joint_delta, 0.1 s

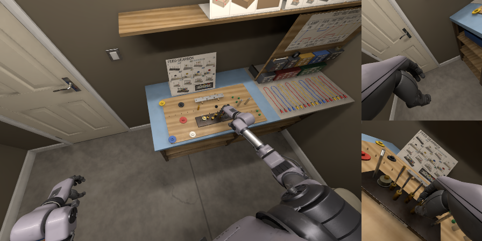R joints -8 38 84 34 -27 6, 469 -538 76, 23 -2 -97, 97 -12 23, 10, tips 19 39 125, 22 64 127, 5 62 127, -15 93 121, -35 79 110. L joints -9 36 122 26 -72 19, 441 389 206, 0 0 -100, -100 0 0, 44, tips 15 -18 124, 23 -76 126, 5 -76 125, -13 -76 122, -34 -77 109. Torso joints 797. Base. Head -29 62. Camera 216 -32 871, 41 -23 -88, -49 -87 0

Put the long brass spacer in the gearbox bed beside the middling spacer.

R495504507497498509501t500499500i500502500m500501500r500501500l500501500 L500500500500500500501t500501500i500500500m500500500r500500500l500500500 B500500500 E500499
